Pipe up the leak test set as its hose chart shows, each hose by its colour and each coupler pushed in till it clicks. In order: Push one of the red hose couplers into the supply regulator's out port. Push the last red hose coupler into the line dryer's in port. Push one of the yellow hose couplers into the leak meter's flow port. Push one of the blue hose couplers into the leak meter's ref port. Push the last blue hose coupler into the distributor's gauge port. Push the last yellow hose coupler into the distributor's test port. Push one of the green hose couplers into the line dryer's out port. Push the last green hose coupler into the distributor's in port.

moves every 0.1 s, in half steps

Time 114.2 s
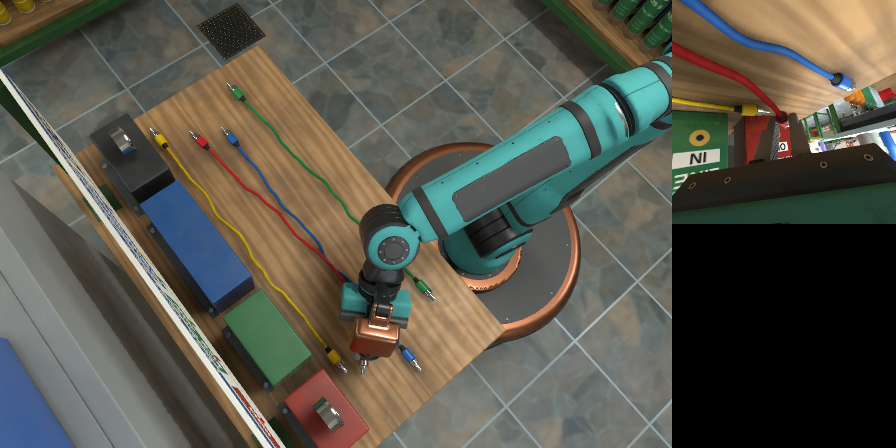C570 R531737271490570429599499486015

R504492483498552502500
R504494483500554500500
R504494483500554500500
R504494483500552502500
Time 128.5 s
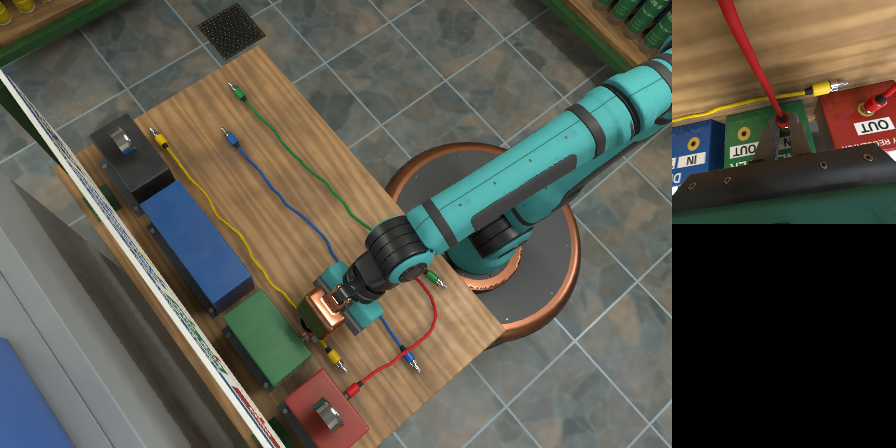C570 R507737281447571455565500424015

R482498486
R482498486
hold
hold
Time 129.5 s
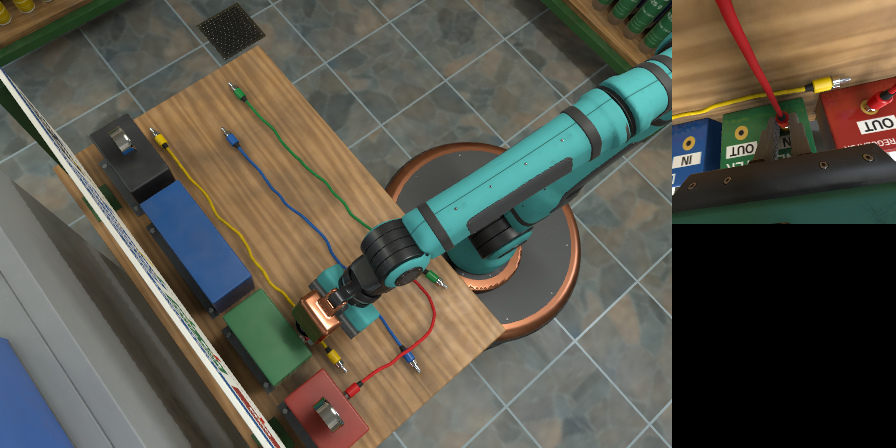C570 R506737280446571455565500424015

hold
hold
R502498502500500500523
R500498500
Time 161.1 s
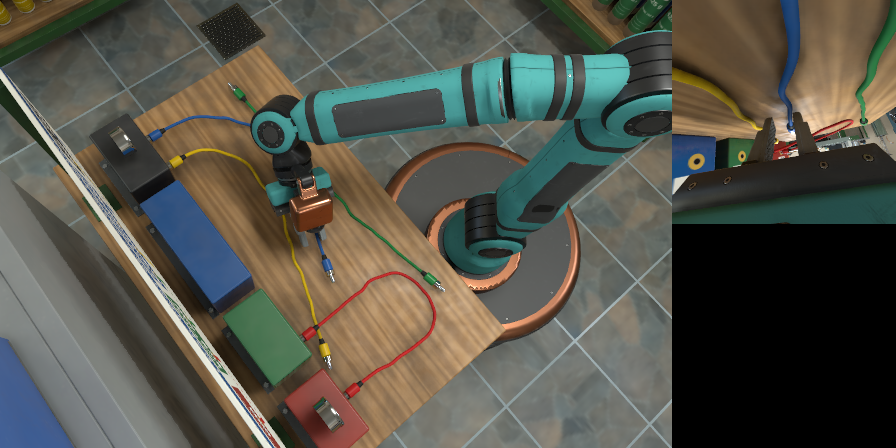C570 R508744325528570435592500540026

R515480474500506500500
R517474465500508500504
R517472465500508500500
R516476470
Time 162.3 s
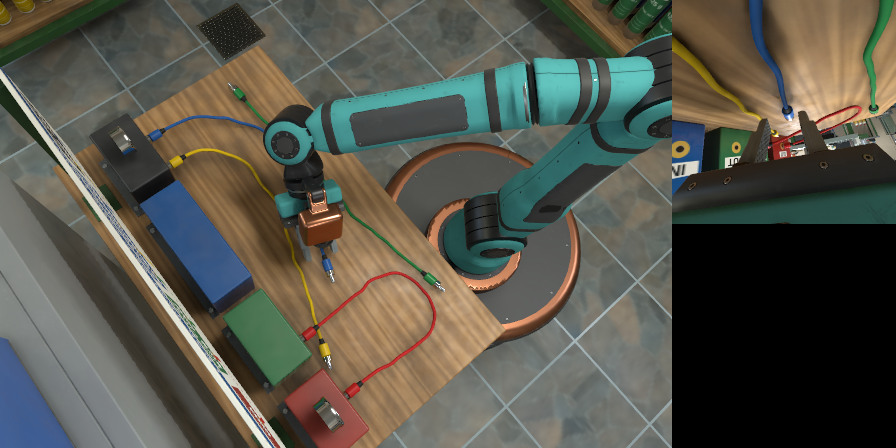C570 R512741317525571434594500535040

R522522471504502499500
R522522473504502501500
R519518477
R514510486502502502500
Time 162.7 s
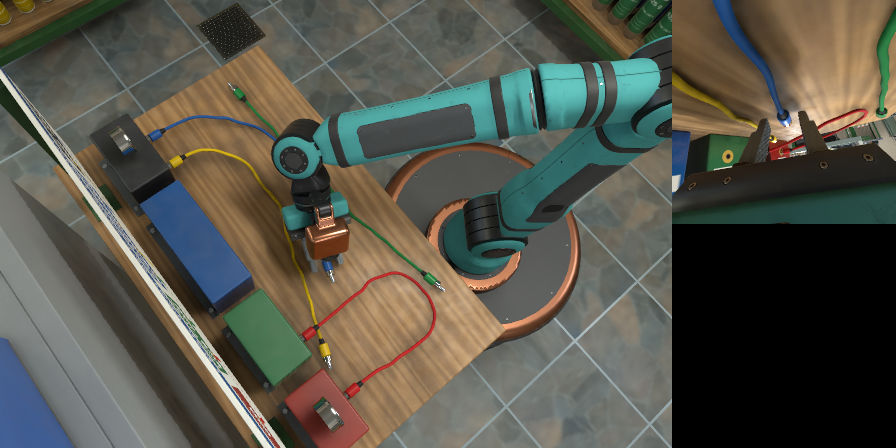C570 R515744313524572435594500534040

hold
hold
R502498500500500500484
hold
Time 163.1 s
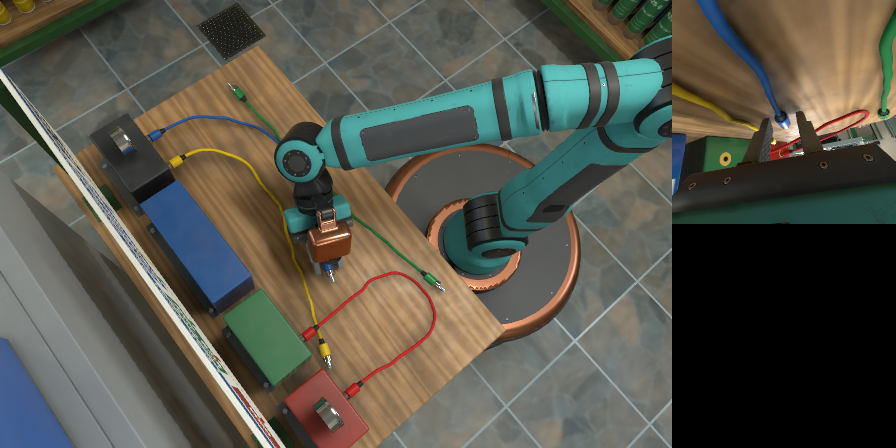C570 R515745312524572435594500534024

hold
hold
R502498502500500500476
hold
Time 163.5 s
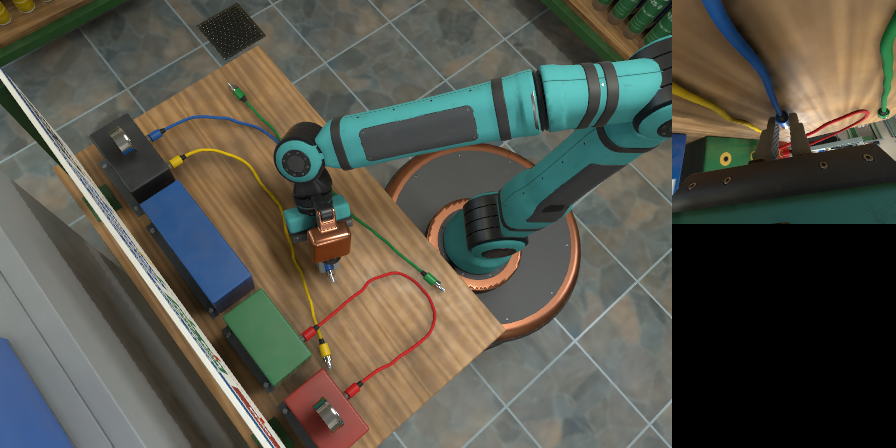C570 R515745312524572435594500534015

hold
R502498500
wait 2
R499492504500502500500
R493484507500504500500
R484472514500512500500
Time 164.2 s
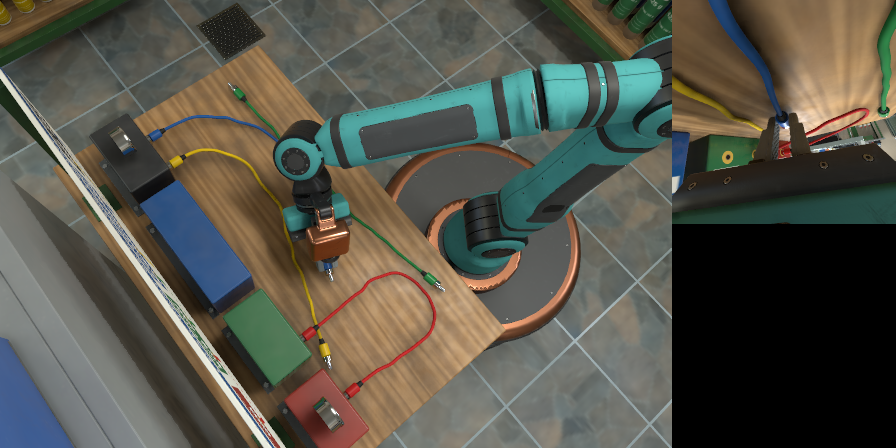C570 R515743313523572435595499533015

R473460522500518500500
R464452529500528500500
R456446534500536502500
R453446539500542502500
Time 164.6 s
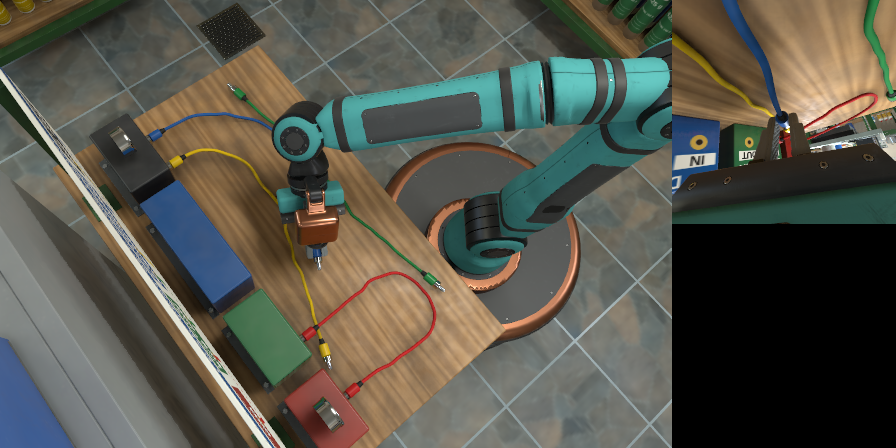C570 R508737317513572432598499518015

R449448539500546502500
R445452542500550500500
R440458545500550500500
R434464551500552502500
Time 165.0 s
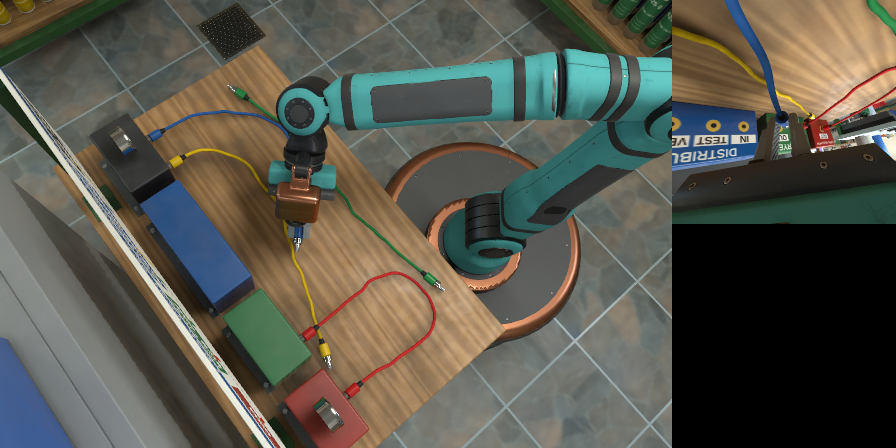C570 R499730324495572431600499492015

R429470556500552502500
R422474561500552502500
R418480564500552502500
R414492562500552502500
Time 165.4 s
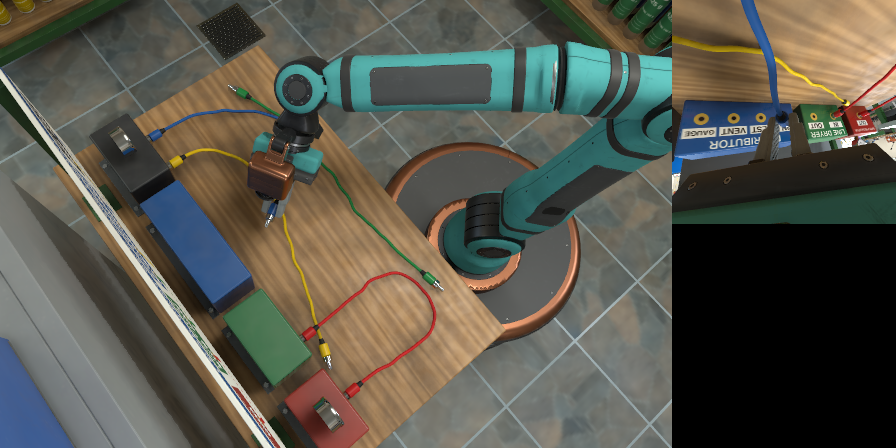C570 R487726333476572435593499465015

R416504562500552502500
R417520556500552500500
R418536552500550500500
R421544543502548502500
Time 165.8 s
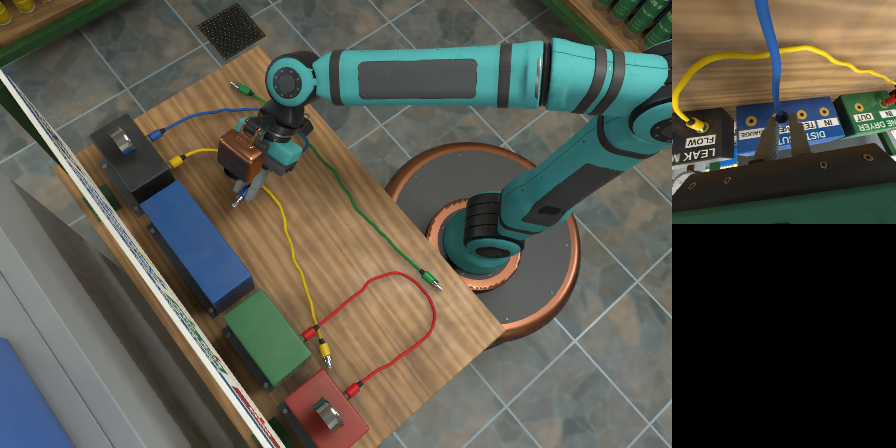C570 R473729342460572444580498440015

R426548534502544502500
R435540523502538502500
R443530514502530502500
R458518506500520502500
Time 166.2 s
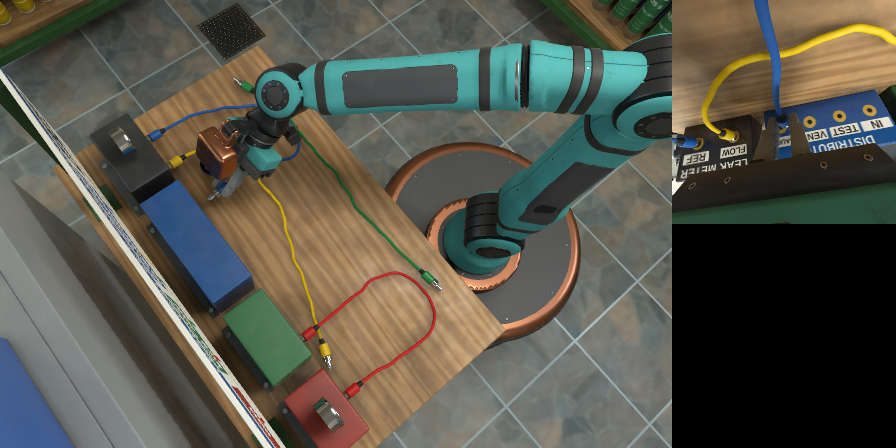C570 R463736346449572454567499426015

R470510502500512502500
hold
hold
R500498500500502500500
hold
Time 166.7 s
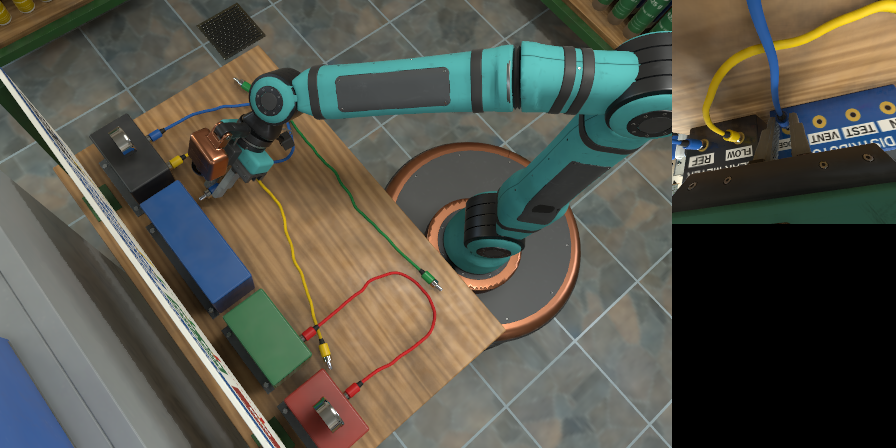C570 R460737346447572456564499423015

hold
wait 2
R495496495
R490494489
R488494487
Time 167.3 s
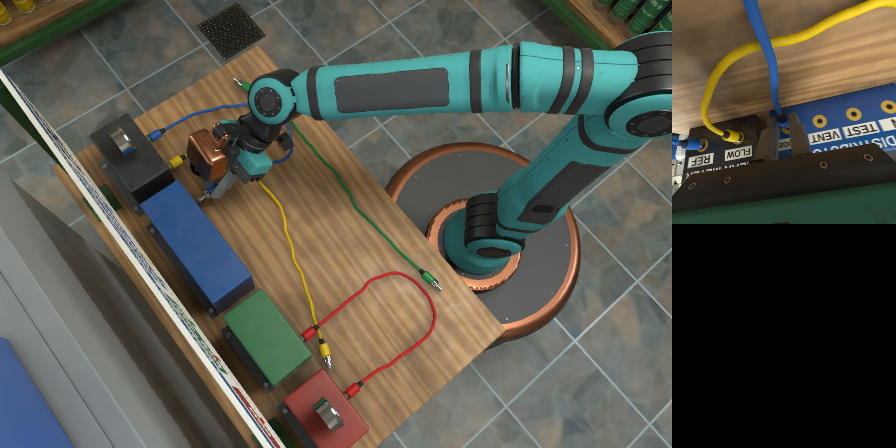C570 R459737345447572456564499423015

R488496487
R488496489
R488498489
R488498487
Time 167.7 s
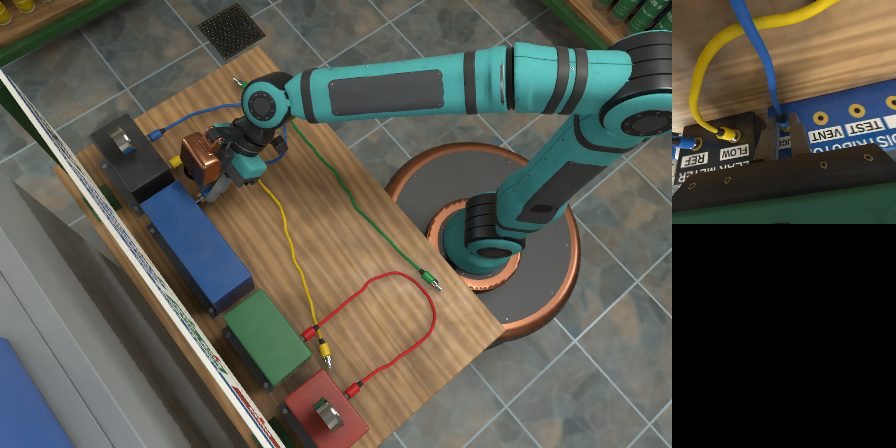C570 R457737343447572456564499423015

R486498488500500502500
R484498486
R484498486
R486498488
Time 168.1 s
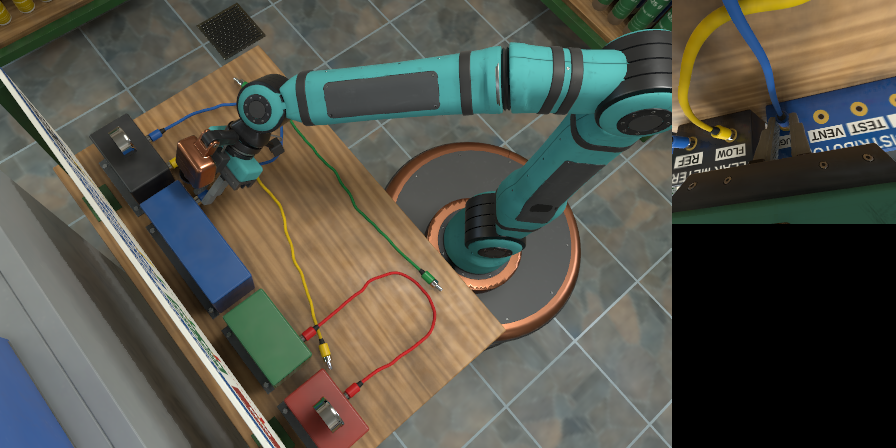C570 R455737342447573456564500423015

hold
hold
R500498498
R505498503
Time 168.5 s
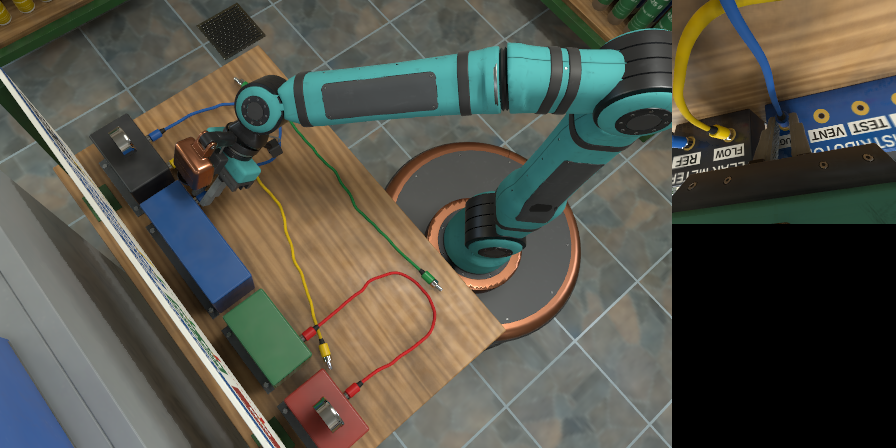C570 R455737341447573456564500423015

hold
hold
hold
R502496502502500500523
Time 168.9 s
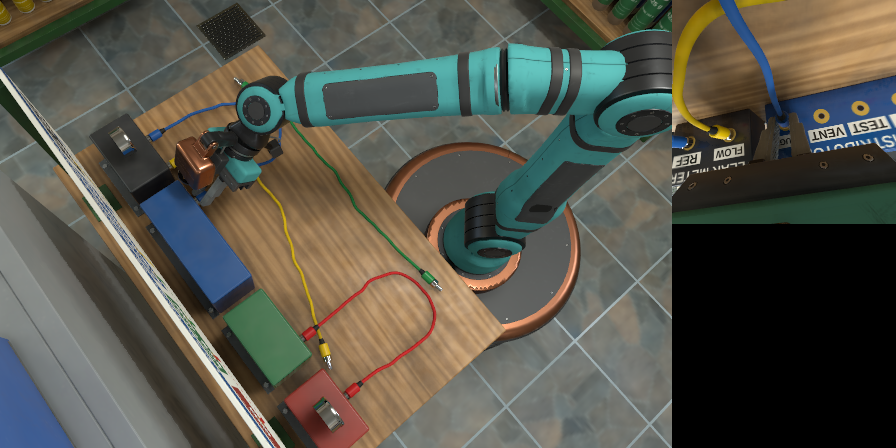C570 R455737341447572456564500423015

R502496500
hold
R502498500500500500500
R502498500
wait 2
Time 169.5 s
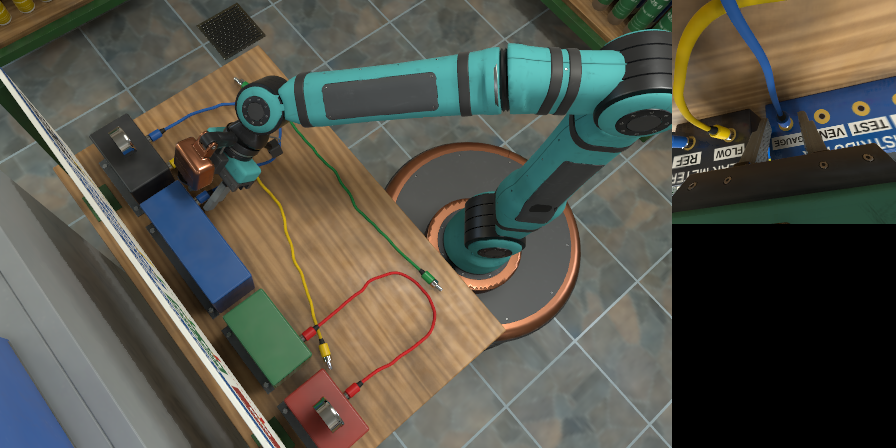C570 R455737341447572456564500423038

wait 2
R509490505
R515482508
R529474506500494500500
R544470500500488500497
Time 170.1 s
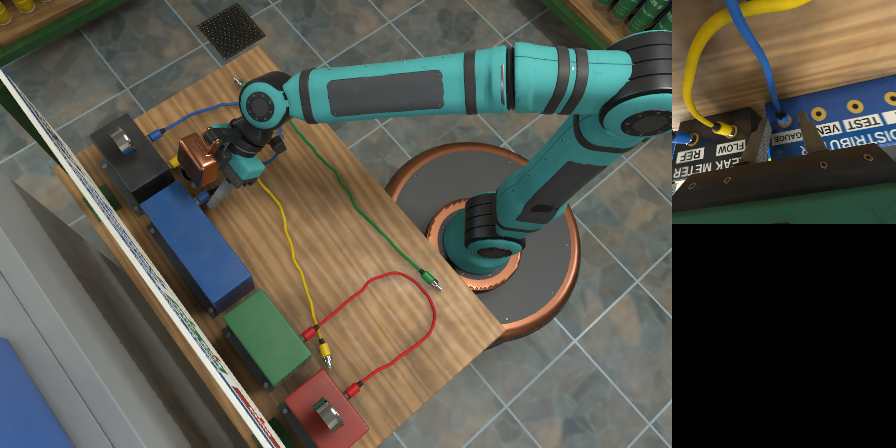C570 R457735342447572455565500424037

R558472484500478500500
R570478464500468500500
R577486443498458502500
R581494428498452500497
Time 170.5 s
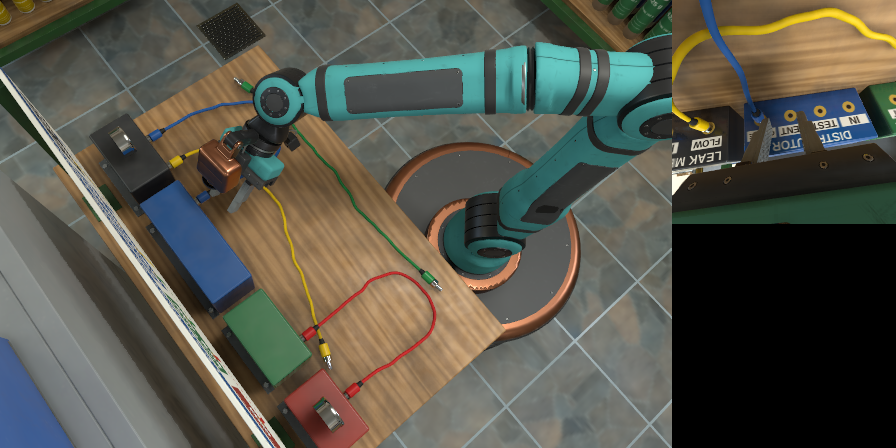C570 R467732337455572447577501436032

R582498420498448500500
R584500418498446500500
R583500416498444500500
R585502416498444500497
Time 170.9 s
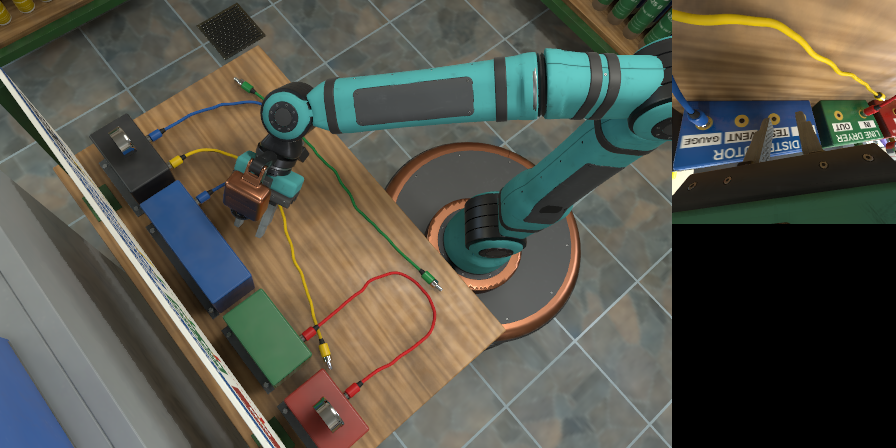C570 R478732325469572437590501457032

R583502416498444498500
R585502416498444498500
R584502418498446498500
R584502418498446500497
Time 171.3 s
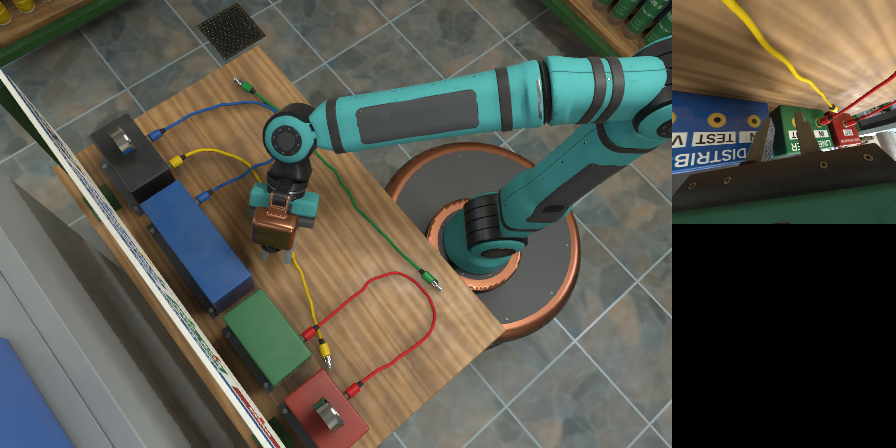C570 R493733311492571431599501489026

R580508420498448500500
R574514423498452500500
R565522432498458498500
R555526442498466498500
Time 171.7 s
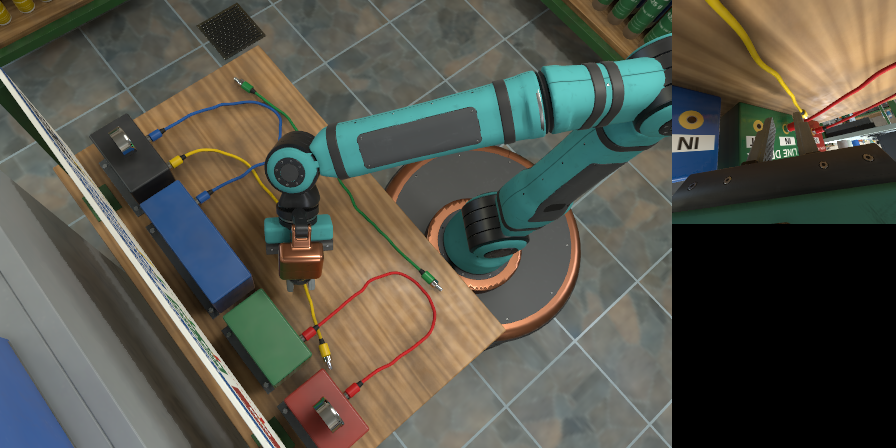C570 R504735299509571430599501514026

R541524458500476498500
R526520470500484498500
R516510484
hold
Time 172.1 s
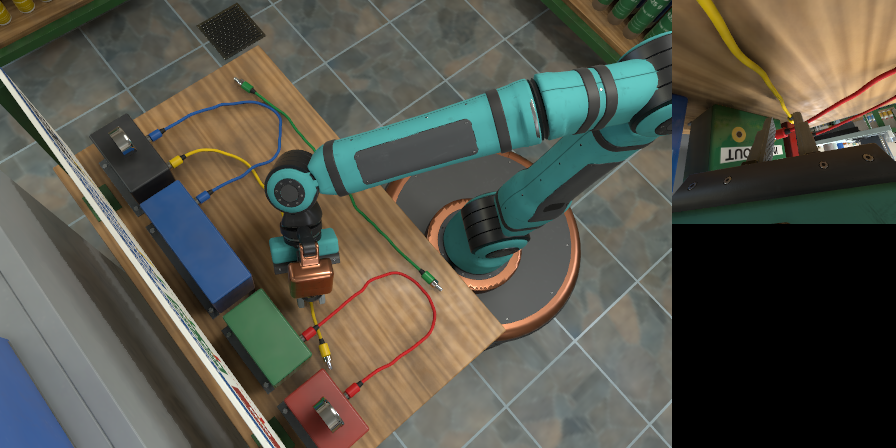C570 R508738294516571431597500522026

hold
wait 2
R504504497
R503510495
R505522493
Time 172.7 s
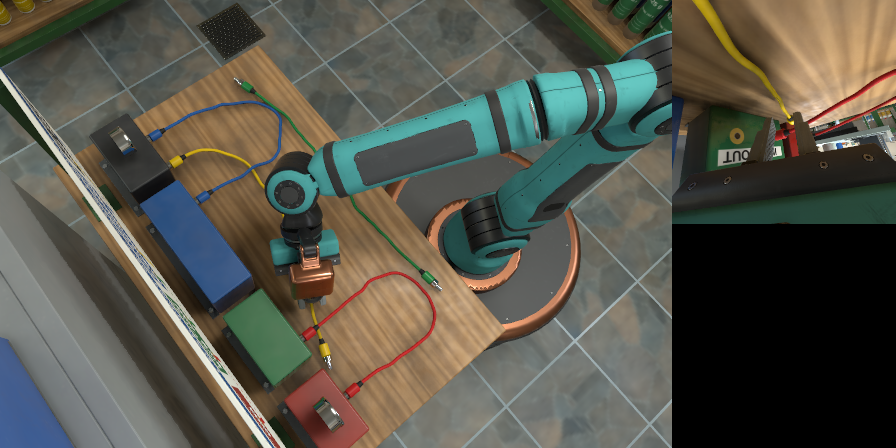C570 R508739294516571431597500523026

R505530491
R505530491498498502500
R505524493
R503514495
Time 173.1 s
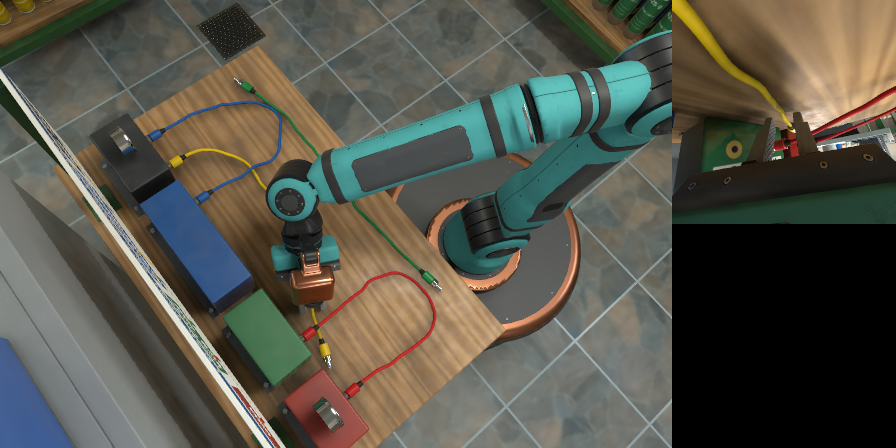C570 R508743293516571431597500523026

R502506498500500500500
hold
R502498500500500500488
hold
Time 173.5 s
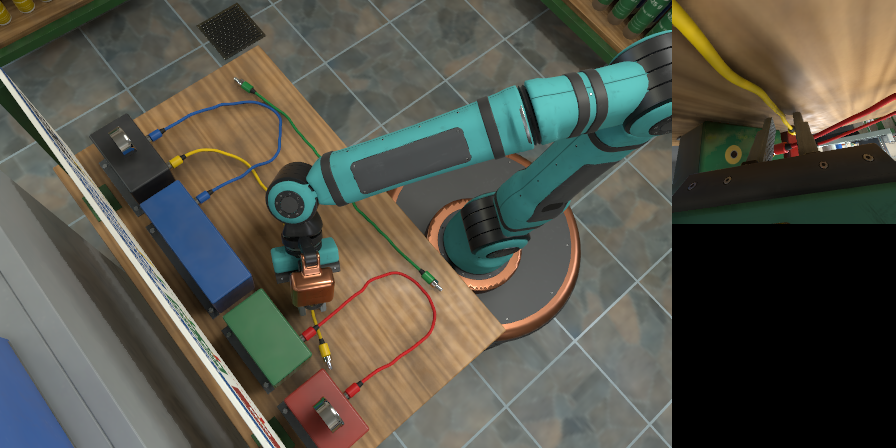C570 R508745292516570431597500523026

hold
hold
R502498502500500500486
hold
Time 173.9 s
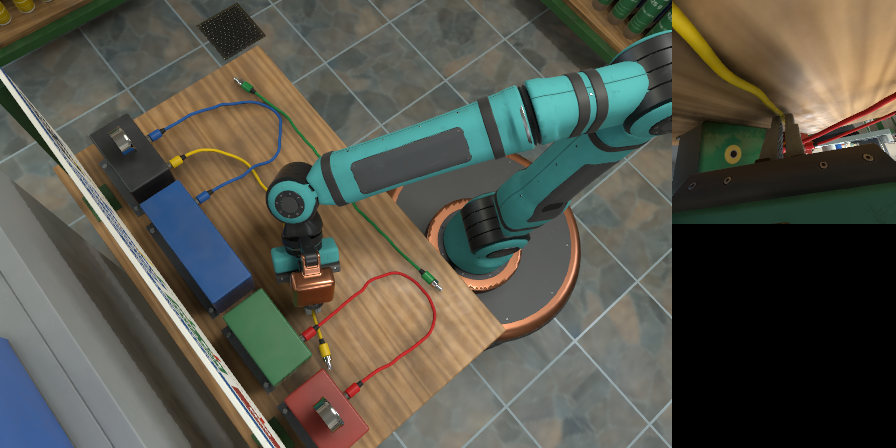C570 R509745292516570431597500524006

hold
R502498500
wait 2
R499498508500502500500
R497496519
R491496540500504500500
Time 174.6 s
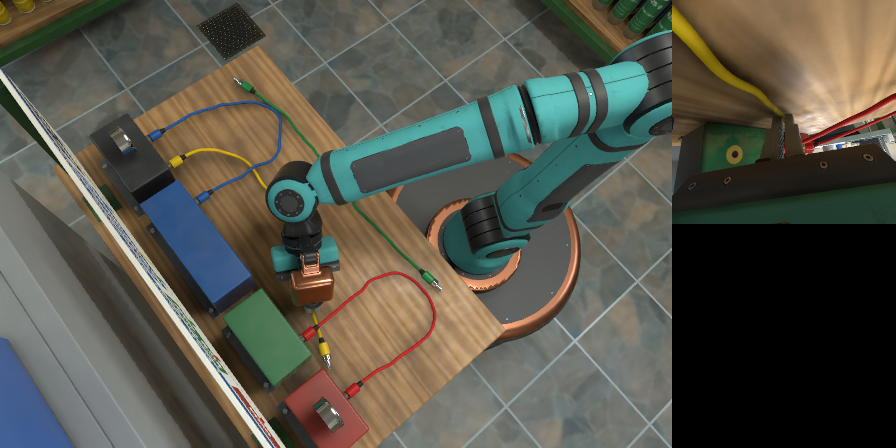C570 R508745293516570431597500523005

R488494558500504500500
R480494577500506500500
R478496590500508500500
R476498590
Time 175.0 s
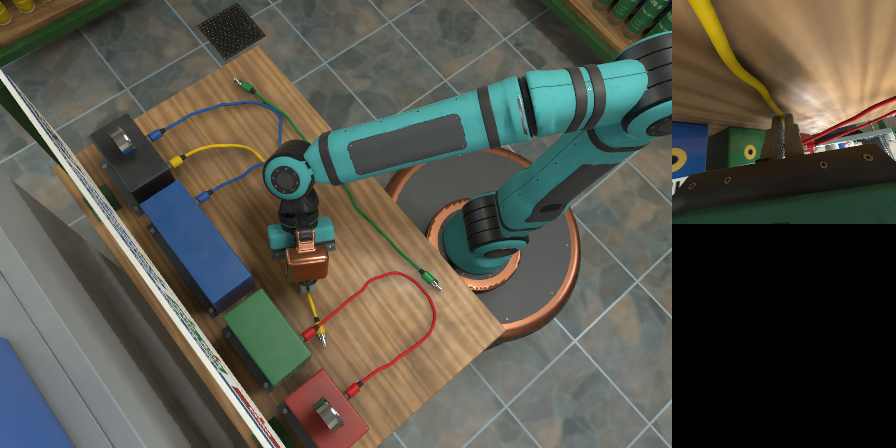C570 R506744302514570430598500521005

R479500584500506500500
R485500565500506500500
R490500546500504500517
R496500527
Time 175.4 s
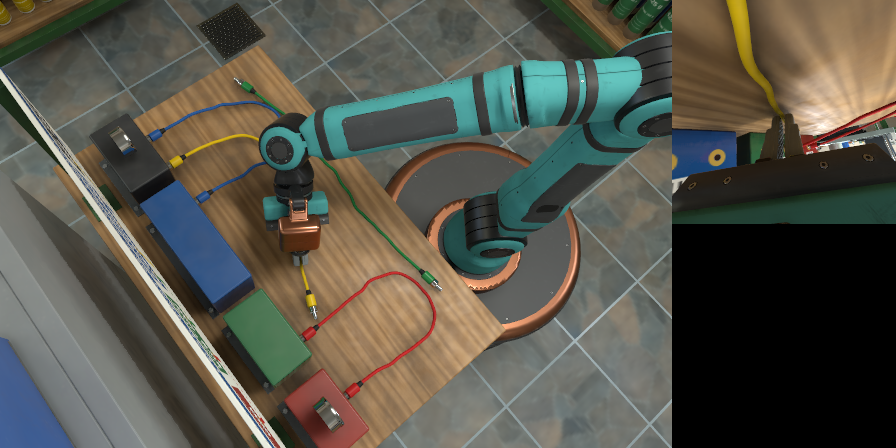C570 R502745314512570430599500517005

hold
hold
R502496500502500502503
R505494493
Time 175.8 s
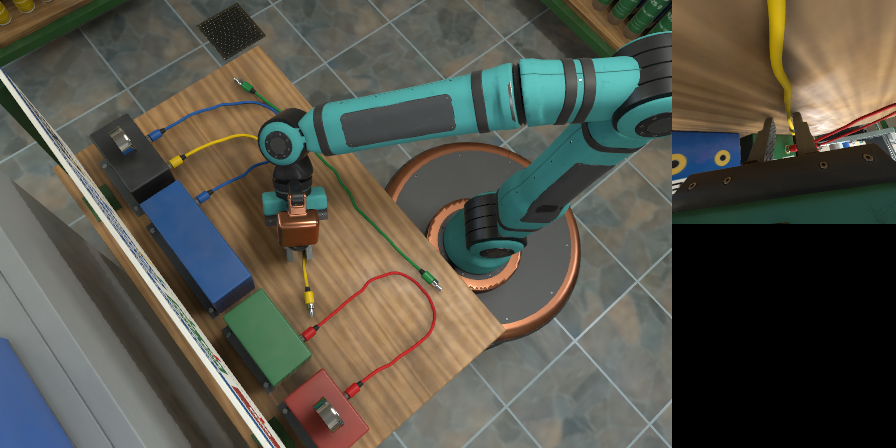C570 R502745317512570430599500517025

R508490483500498500506
R512486468500494500500
R516482451500492500507
R518478441500490500500
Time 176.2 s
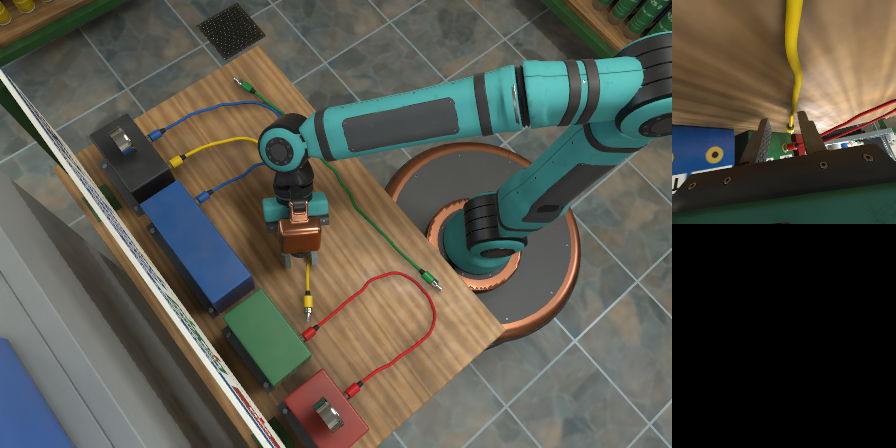C570 R503743313513571430598500519038

R520476439500490500500
R517478449500492500500
R515482462500494500500
R509488477498496500500
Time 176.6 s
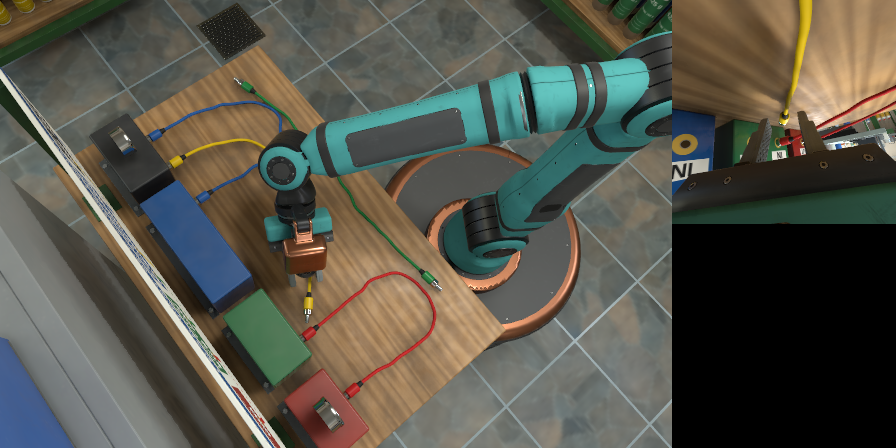C570 R505741305516571431597500523038

R507494489498498500503
R503496495
hold
hold
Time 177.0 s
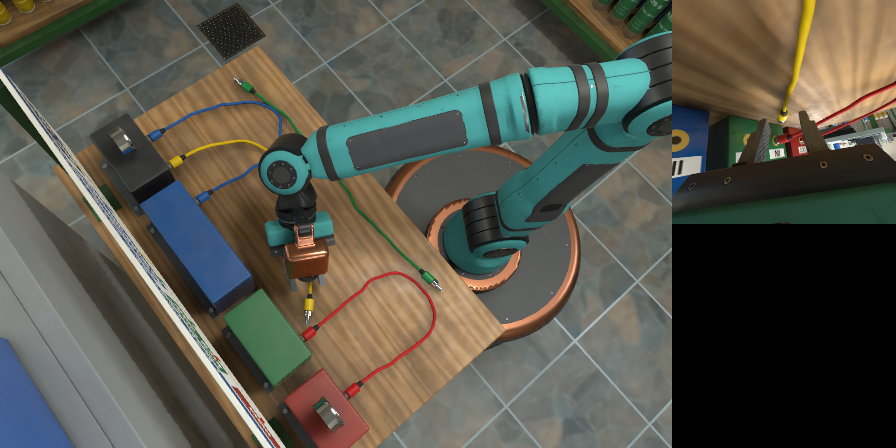C570 R506740302517570431597500524041

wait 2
R501500496500504500500
R503504490502510500500
R503510479502522502500
R506514471502530502500
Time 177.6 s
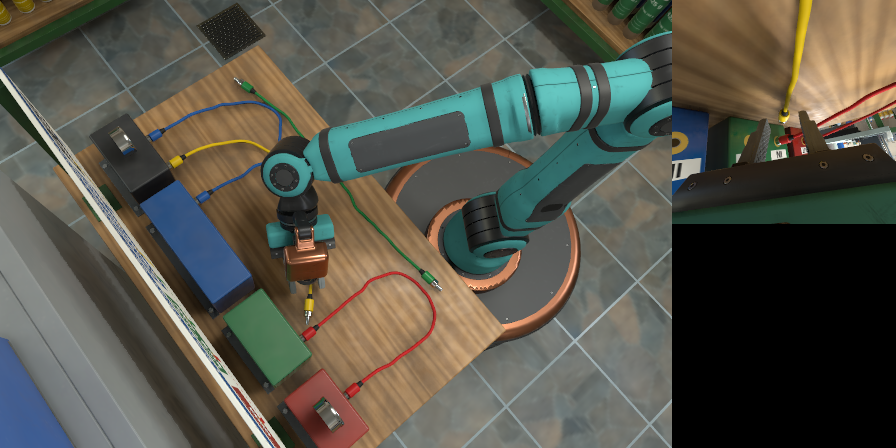C570 R506741301514571431598500520041

R507518463502536502500
R507518463502538500500
R506516469502534500500
R505510477502526500500
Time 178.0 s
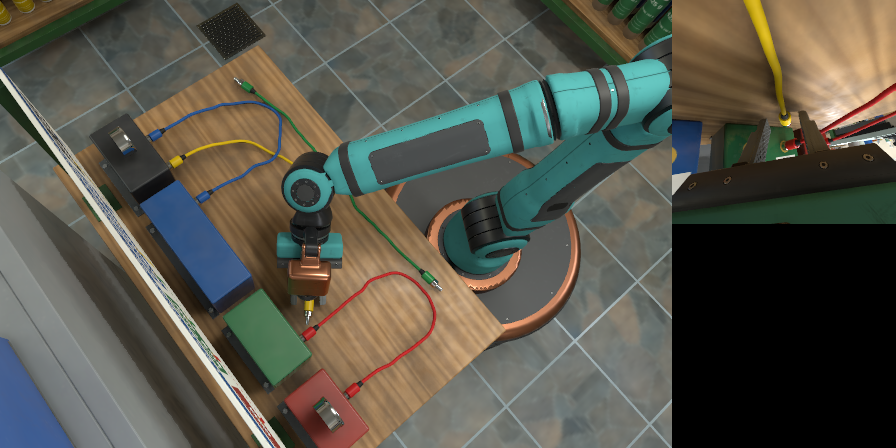C570 R506744295501572430600500500041

R504506485502516502500
hold
R502500498
R502496500500502500483
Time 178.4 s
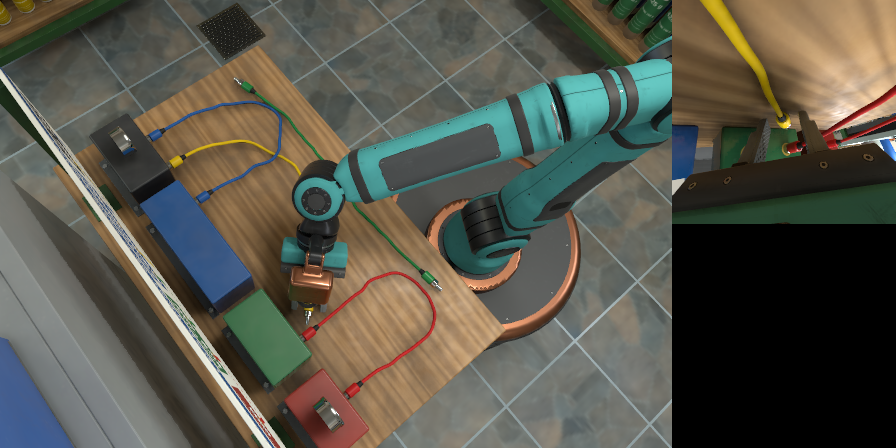C570 R507745293496572431600500494041

R502496502
hold
hold
R502498500500500500476
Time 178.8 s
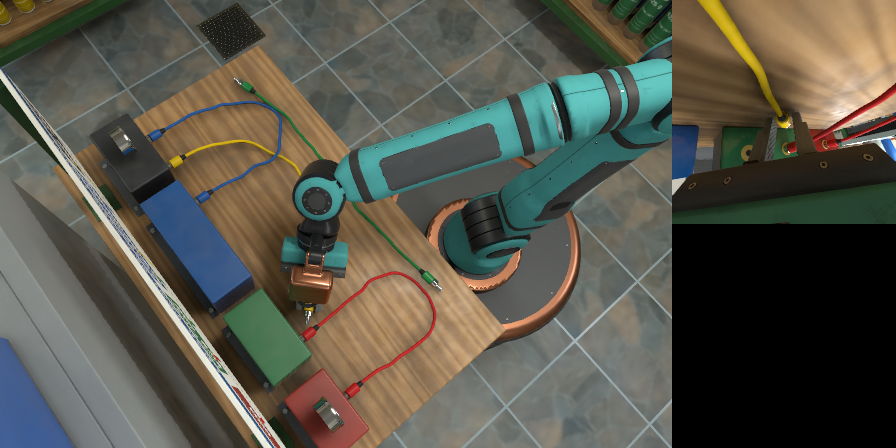C570 R507745294495572431600500493024

hold
hold
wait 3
R499492504
R497484508500504502500
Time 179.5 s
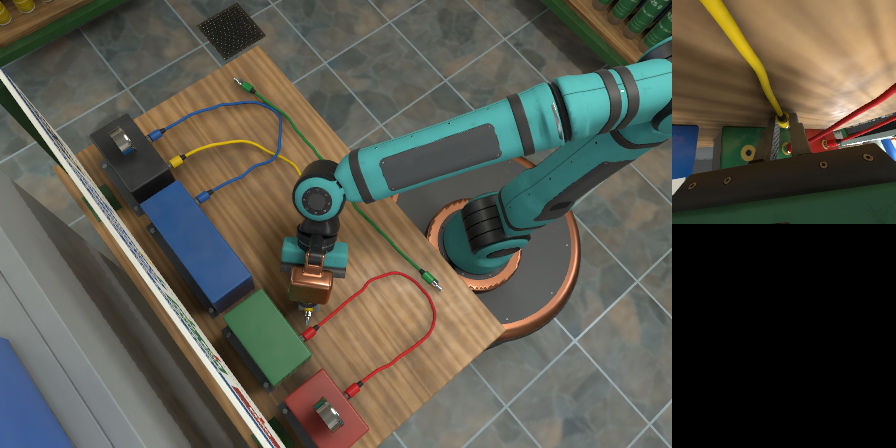C570 R507745293495573431600500493015

R491474519500512502500
R486466530500520500500
R476464544500528500500
R469466555500536500500
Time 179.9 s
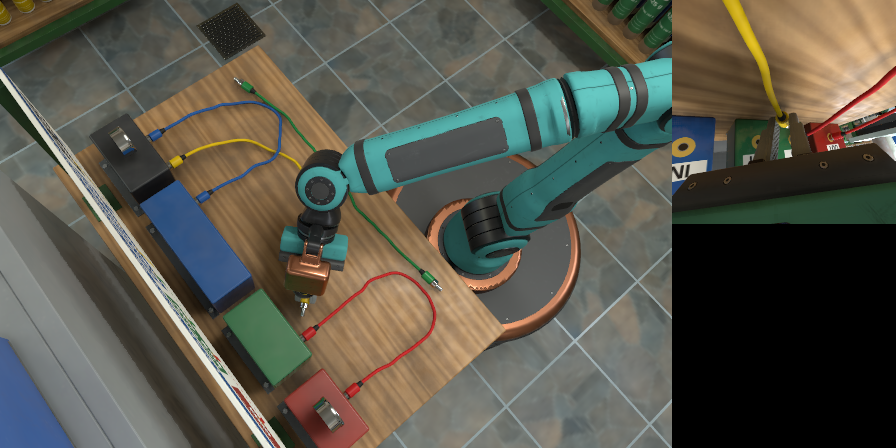C570 R504740297490572432599500485015

R462472564500542502500
R461476570500548502500
R458482572500550502500
R454486575500552500500
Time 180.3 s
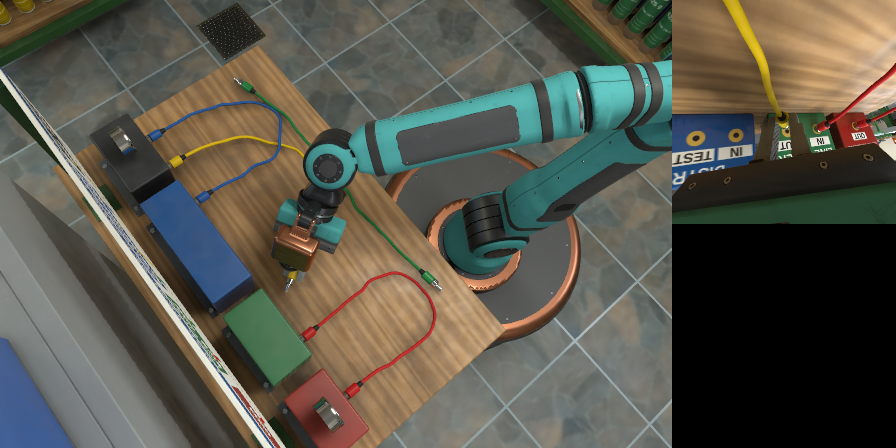C570 R499737306476572435594500465015

R446490576500552500500
R440492575500552500500
R433498570502548502500
R430502560502544502500
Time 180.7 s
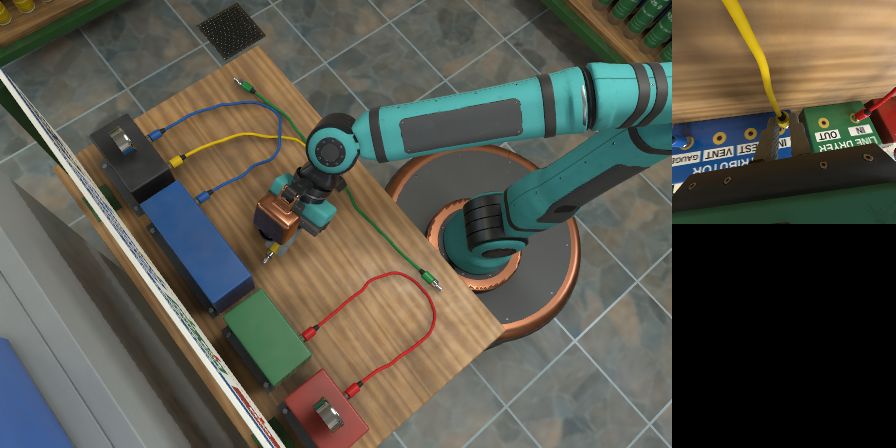C570 R490736318459572444580499441015

R434504546502538502500
R442504530500530502500
R456502516500520502500
R469500506500512502500
